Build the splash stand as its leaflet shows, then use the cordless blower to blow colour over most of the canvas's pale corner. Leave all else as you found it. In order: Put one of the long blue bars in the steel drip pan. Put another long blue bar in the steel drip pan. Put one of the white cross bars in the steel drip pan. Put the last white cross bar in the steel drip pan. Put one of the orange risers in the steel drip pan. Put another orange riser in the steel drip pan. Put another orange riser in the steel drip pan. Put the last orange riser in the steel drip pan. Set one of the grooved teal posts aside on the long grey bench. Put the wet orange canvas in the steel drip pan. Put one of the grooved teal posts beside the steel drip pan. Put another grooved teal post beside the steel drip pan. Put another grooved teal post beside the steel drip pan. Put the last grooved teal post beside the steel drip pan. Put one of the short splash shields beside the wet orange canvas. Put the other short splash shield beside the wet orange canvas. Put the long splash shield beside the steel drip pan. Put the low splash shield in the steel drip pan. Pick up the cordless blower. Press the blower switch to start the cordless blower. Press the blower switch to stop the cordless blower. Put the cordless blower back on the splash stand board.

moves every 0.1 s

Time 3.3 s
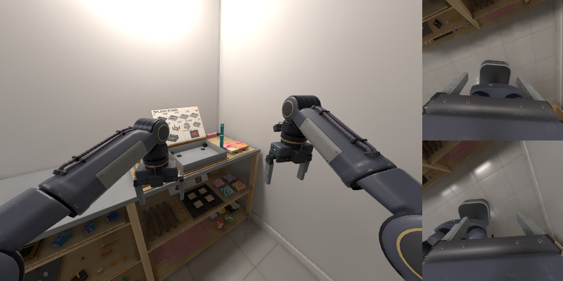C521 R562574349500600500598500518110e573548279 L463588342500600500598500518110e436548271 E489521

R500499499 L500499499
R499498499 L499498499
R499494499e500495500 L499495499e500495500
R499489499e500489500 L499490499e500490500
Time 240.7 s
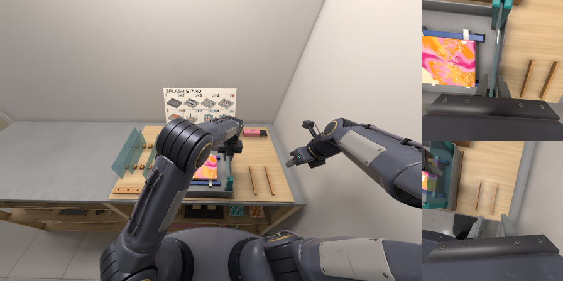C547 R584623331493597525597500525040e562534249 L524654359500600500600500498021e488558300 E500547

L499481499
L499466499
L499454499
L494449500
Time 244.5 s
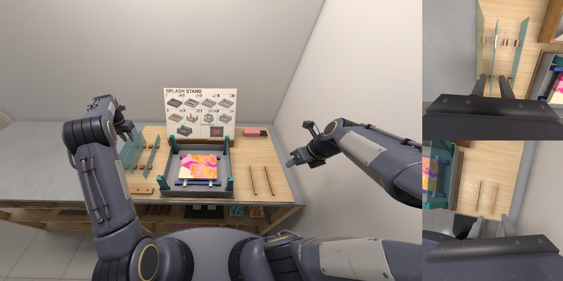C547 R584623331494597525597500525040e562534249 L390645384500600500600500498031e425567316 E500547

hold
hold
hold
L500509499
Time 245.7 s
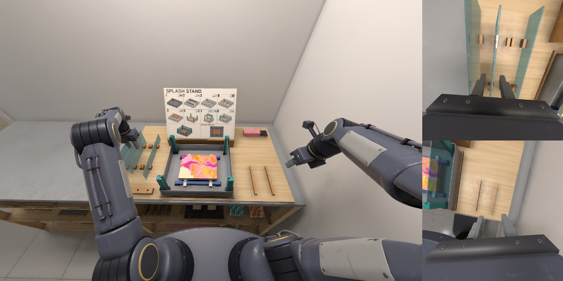C547 R584623331494597525597500525040e562534249 L391661384500600500600500498031e424572320 E500547

L500503499
hold
hold
hold
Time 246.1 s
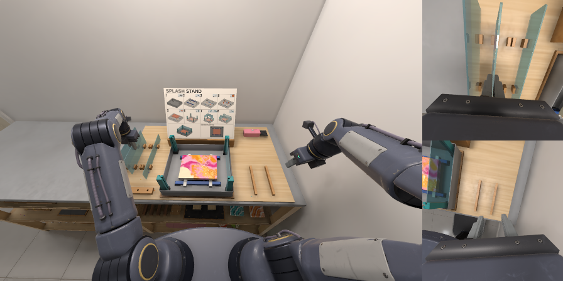C547 R584623331494597525597500525040e562534249 L390662384500600500600500498003e424573320 E500547

L500499499
hold
hold
L500487499
L502473499
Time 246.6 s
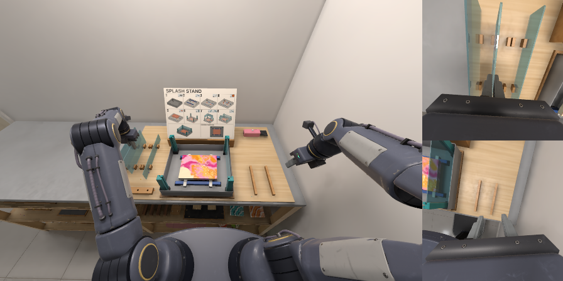C547 R584623331494597525597500525040e562534249 L390659384500600500600500498003e424572319 E500547

L507459497
L514453493
L524454489e517472483
L533459485
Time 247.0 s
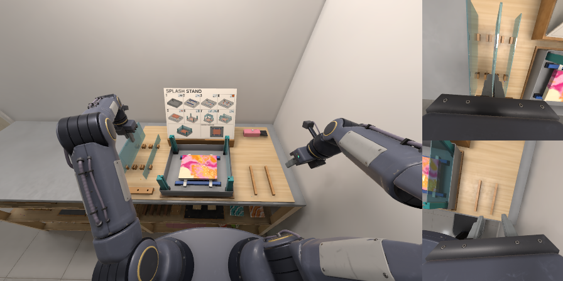C547 R584623331494597525597500525040e562534249 L398641381500600500600500498003e428563313 E500547

L540466482
L543471480
L546473480
L545474479
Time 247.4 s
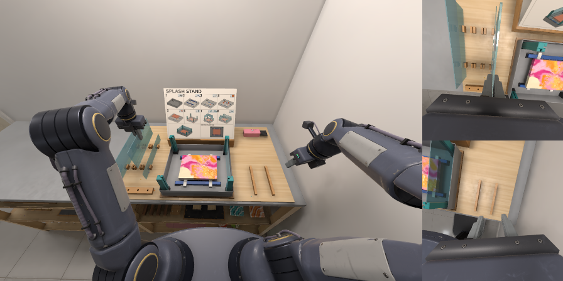C547 R584623331494597525597500525040e562534249 L416629374500600500600500498003e436550302 E500547

L544474480
L545474480
L545474480
L544475480
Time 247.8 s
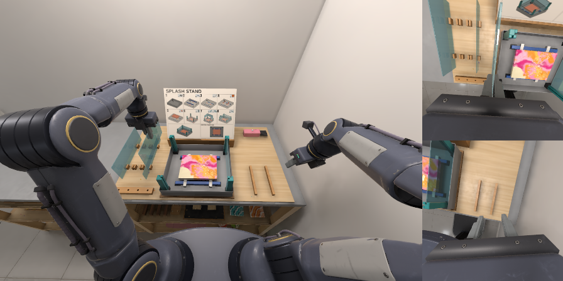C547 R584623331494597525597500525040e562534249 L434618365500600500600500498003e440542290 E500547

L540478482
L531485485
L519497491
L507509497
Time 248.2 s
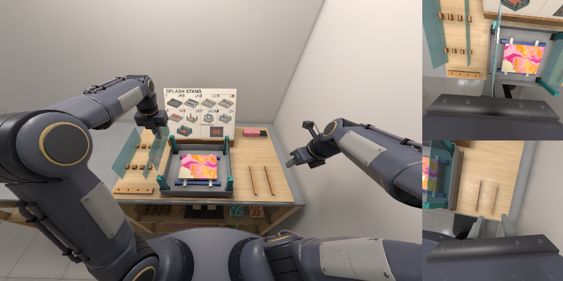C547 R584623331494597525597500525040e562534249 L445615361500600500600500498003e442539284 E500547

L501516499
L499515499
L499508499
L500502499
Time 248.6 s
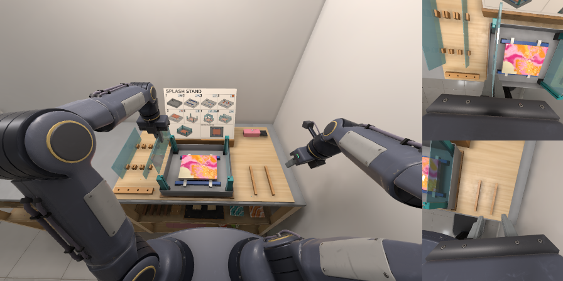C547 R584623331494597525597500525040e562534249 L445620361500600500600500498003e442540285 E500547

hold
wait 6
L499505499
L499511498
L499513498
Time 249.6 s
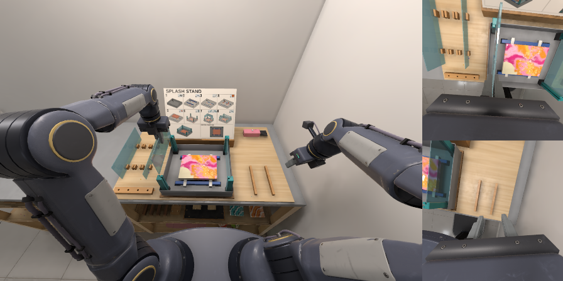C547 R584623331494597525597500525040e562534249 L445621361500600500600500498003e442540286 E500547

L500510499
L500506499
hold
hold
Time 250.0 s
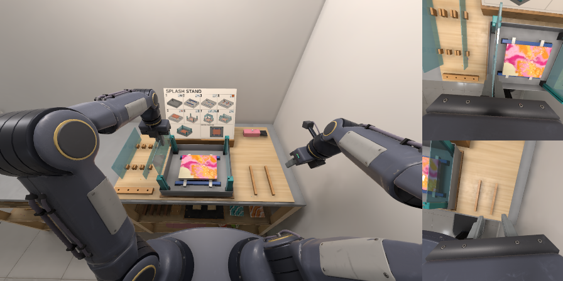C547 R584623331494597525597500525040e562534249 L445625361500600500600500498003e443540287 E500547

hold
L500509499
L500520499
L500530499
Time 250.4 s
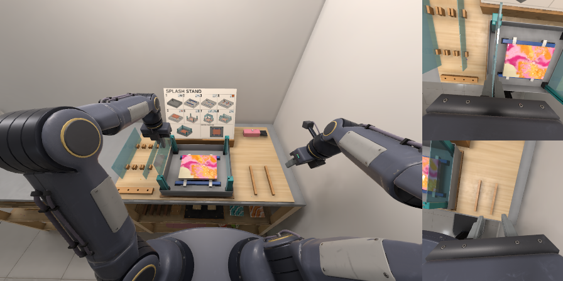C547 R584623331494597525597500525040e562534249 L445631361500600500600500498003e443541288 E500547

L499534499e508506514
L499536499
L500536499
L500530498
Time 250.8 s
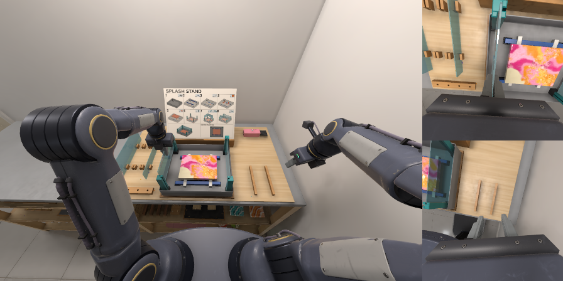C547 R584623331494597525597500525040e562534249 L445646361500600500600500498003e446544294 E500547

L500525498
L500519499
L500514499
L500507499
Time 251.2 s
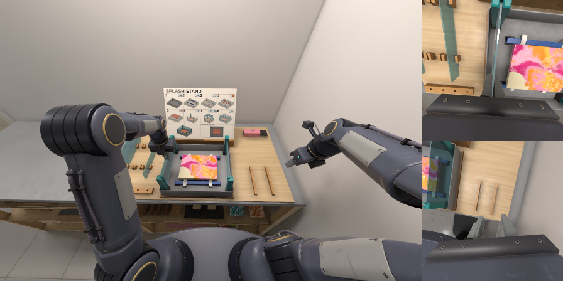C547 R584623331494597525597500525040e562534249 L445654360500600500600500498003e447546299 E500547

hold
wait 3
L499501499500500500518
hold
hold
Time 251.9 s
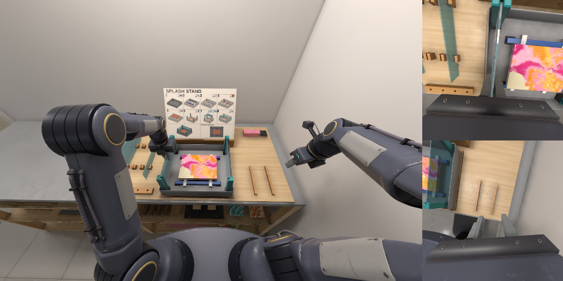C547 R584623331494597525597500525040e562534249 L445654361500600500600500498014e447547299 E500547

hold
hold
hold
L500492499
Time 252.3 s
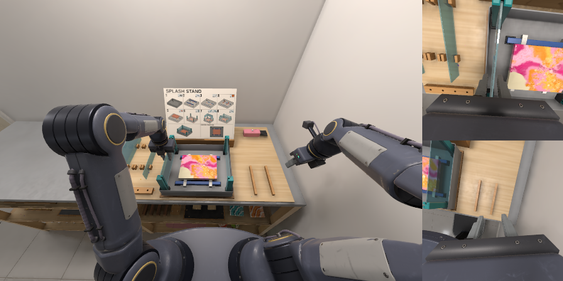C547 R584623331494597525597500525040e562534249 L445654360500600500600500498021e447547299 E500547

L500482499
L500469499
L500458499
L496452501
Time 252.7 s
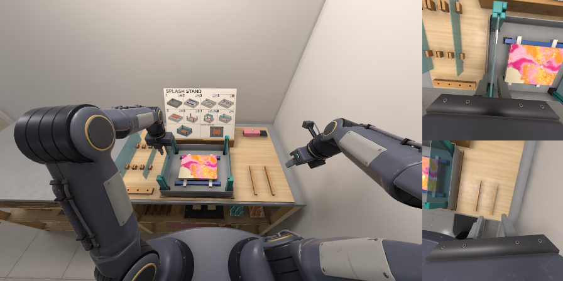C547 R584623331494597525597500525040e562534249 L445640361500600500600500498021e445543293 E500547

L491452502
L479461506500500501510
L465475511
L456494515
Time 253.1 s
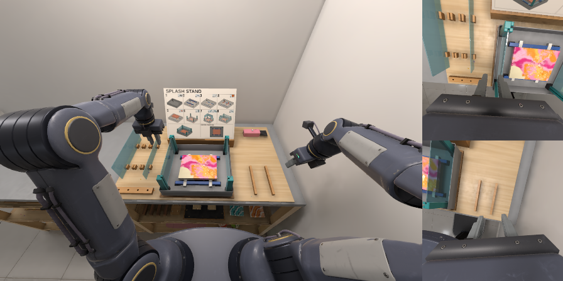C547 R584623331494597525597500525040e562534249 L434627365499600500600501498030e441542290 E500547

L452506517
L453514516
L453515515
L452516515
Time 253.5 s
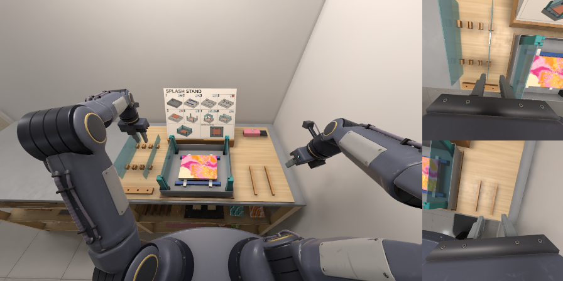C547 R584623331494597525597500525040e562534249 L415632372500600500600500498031e436548299 E500547

L454515516
L455515516
L453515516
L454515515
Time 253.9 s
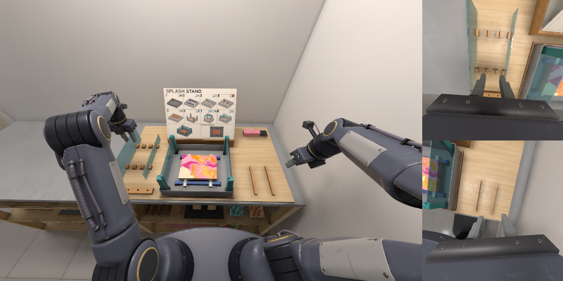C547 R584623331494597525597500525040e562534249 L395639379500600500600500498031e429558309 E500547

L456515514
L463513513
L470510510
L481505506
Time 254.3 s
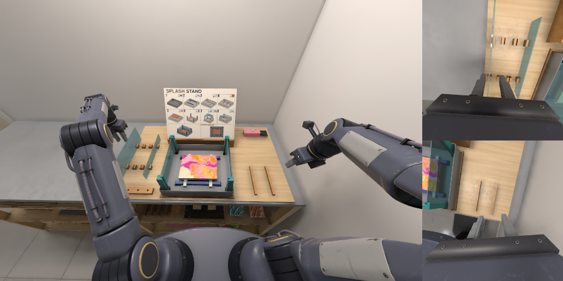C547 R584623331494597525597500525040e562534249 L380644384500600500600500498031e421571317 E500547

L492502502
hold
hold
hold
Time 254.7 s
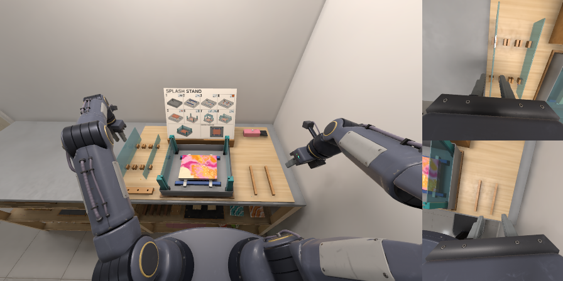C547 R584623331494597525597500525040e562534249 L379645385500600500600500498031e419573318 E500547

L500508499
L500519499e501507505
L500526499500500499500e501510507
L501526499
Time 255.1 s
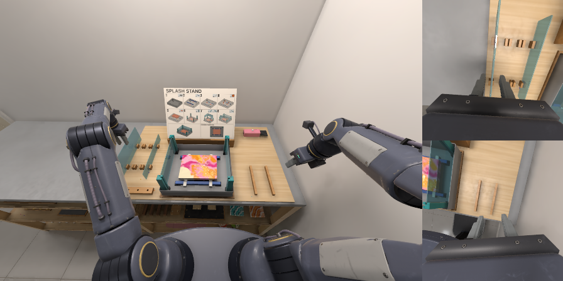C547 R584623331494597525597500525040e562534249 L379651385500600500600500498031e419575319 E500547

L500521498
L501516499
L500514499
L500512499500500500470
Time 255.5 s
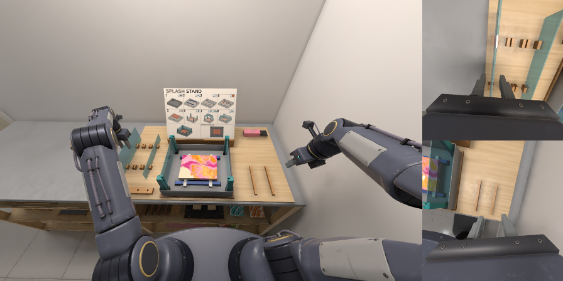C547 R584623331494597525597500525040e562534249 L379660385500600500600500498031e419578321 E500547

L500507499
L501503499
hold
hold
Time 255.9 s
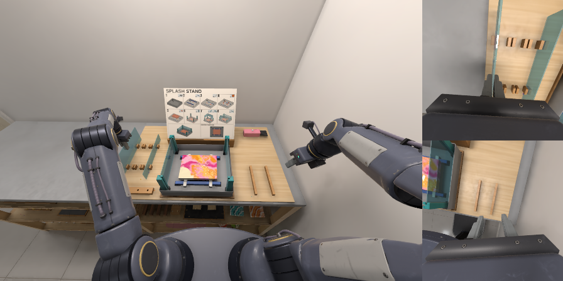C547 R584623331494597525597500525040e562534249 L379662384500600500600500498003e419578321 E500547

hold
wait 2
L501487499
L501473499
L500457499
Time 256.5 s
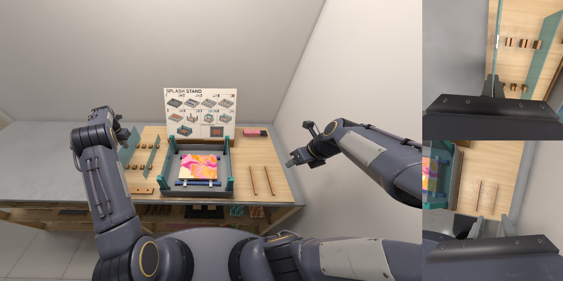C547 R584623331494597525597500525040e562534249 L379659384500600500600500498003e419577320 E500547

L501449499
L505445499
L510445500500501500500
L518447500500507500500
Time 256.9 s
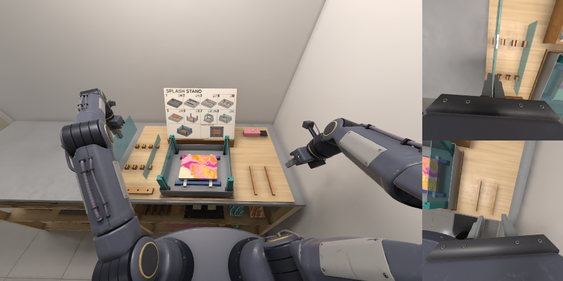C547 R584623331494597525597500525040e562534249 L381636385500600500600500497003e421571317 E500547

L527451501500513500500
L536457502500517500500
L542463502500519500500
L545469502500519500500
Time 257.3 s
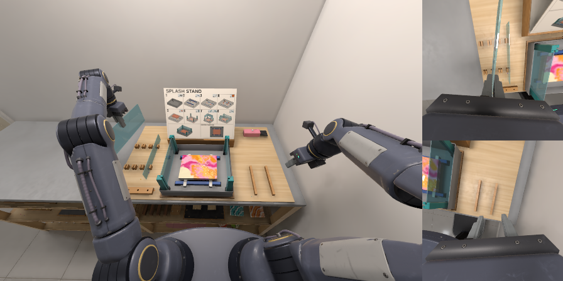C547 R584623331494597525597500525040e562534249 L394618386500600500597500475003e426564314 E500547

L547472502500519500500
L545476502500519500500
L544479502500519500500
L544482502500518500500
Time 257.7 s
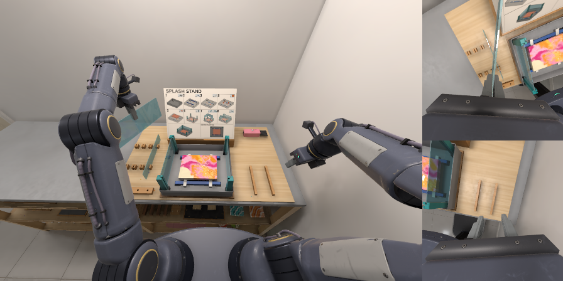C547 R584623331494597525597500525040e562534249 L413607387500600500586500449003e434559312 E500547

L546486502500519500500
L545490502500519500500
L545493502500519499500
L545496502500518499500
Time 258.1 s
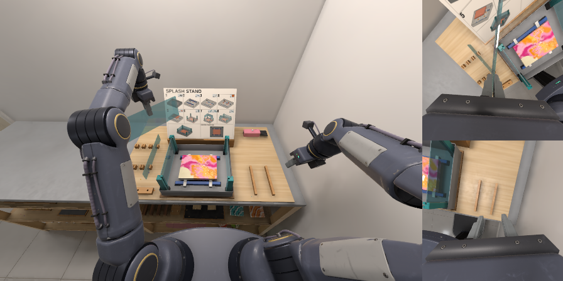C547 R584623331494597525597500525040e562534249 L433603388500600500569500427003e441557311 E500547

L544499502500518499500e520500501
L545502502501519500500
L546506502500520500500
L546510502500519500500
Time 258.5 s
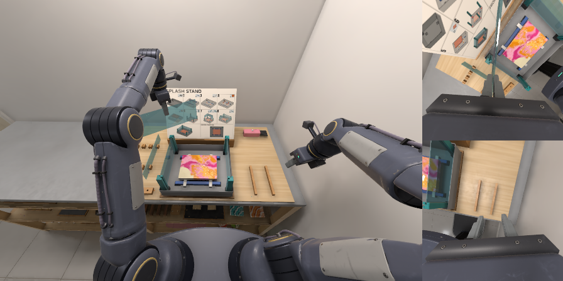C547 R584623331494597525597500525040e562534249 L452604389500600500546500411003e449556312 E500547

L546514503500518500500
L546517502500519500500
L542518501500519499500
L542521501501519499500
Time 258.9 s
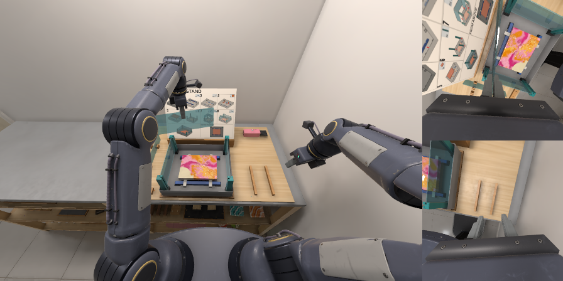C547 R584623331494597525597500525040e562534249 L470611391500600500520500402003e456558314 E500547

L539521502501517500500
L531517501500513500500
L524513501500510500500
L512506500500506499500
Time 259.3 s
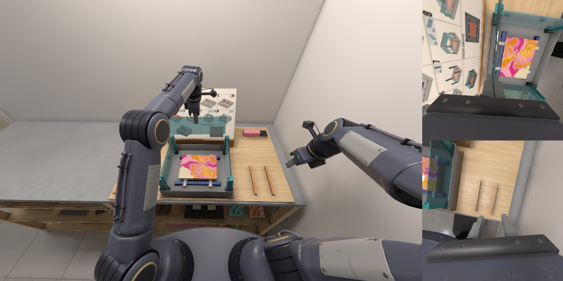C547 R584623331494597525597500525040e562534249 L484619392500600500500500400003e462562316 E500547

L503501499
hold
hold
hold
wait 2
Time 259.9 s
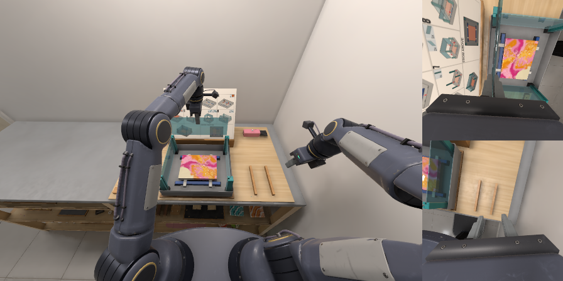C547 R584623331494597525597500525040e562534249 L485620392501600500498500400003e463562316 E500547

L498499498
hold
hold
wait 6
L500504499500500501500
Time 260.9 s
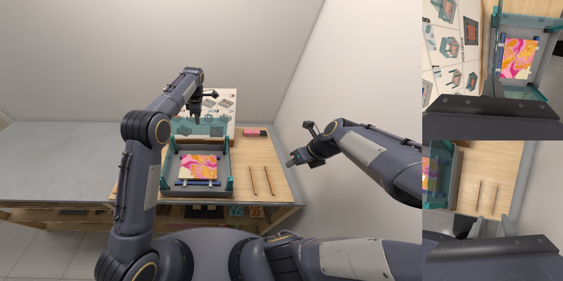C547 R584623331494597525597500525040e562534249 L485620392501600500498500400003e462562316 E500547

L500510499
L500513499
L499511499
L499506499
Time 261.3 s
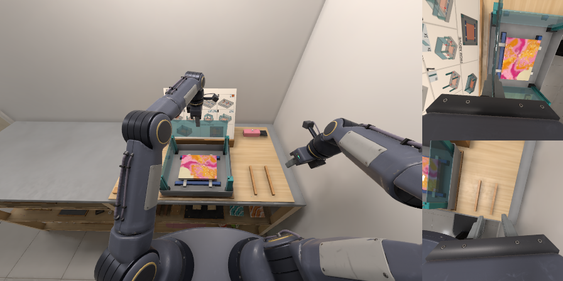C547 R584623331494597525597500525040e562534249 L485624392500600500498500400003e463562317 E500547

hold
hold
hold
L500509499
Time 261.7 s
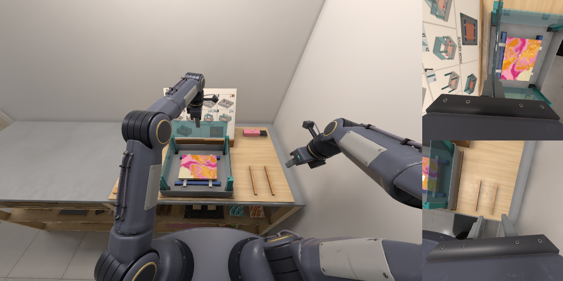C547 R584623331494597525597500525040e562534249 L485625392500600500498500400003e463562317 E500547

L500520499
L499530499
L499533499
L499535498
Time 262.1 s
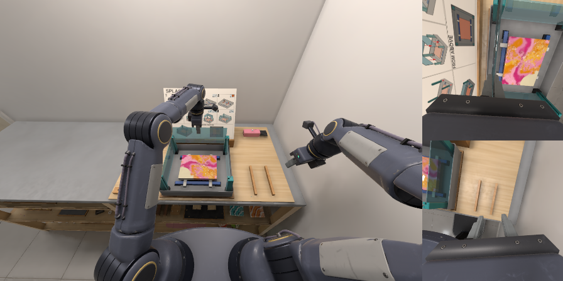C547 R584623331494597525597500525040e562534249 L485638392500600500498500400003e463564318 E500547

L500535498
L500530499
L499525499
L499519499
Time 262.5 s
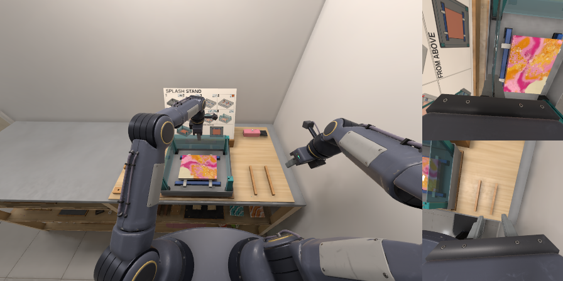C547 R584623331494597525597500525040e562534249 L485650392500600500498500400003e463567321 E500547

L499514499
L499507499
hold
hold
L500500498500500500517
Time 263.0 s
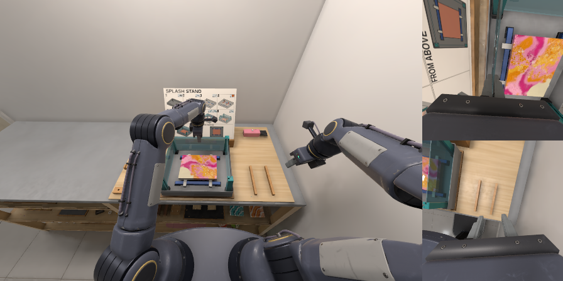C547 R584623331494597525597500525040e562534249 L485654392500600500498500400003e463568322 E500547

hold
hold
hold
L499497499
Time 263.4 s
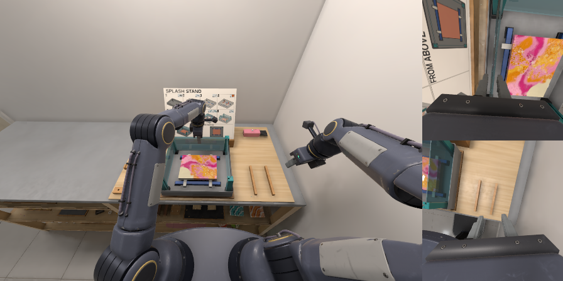C547 R584623331494597525597500525040e562534249 L485654392500600500498500400020e463568321 E500547

L499486499e504496496
L499473499e503492493
L499459499e499490492
L495451499500499500500
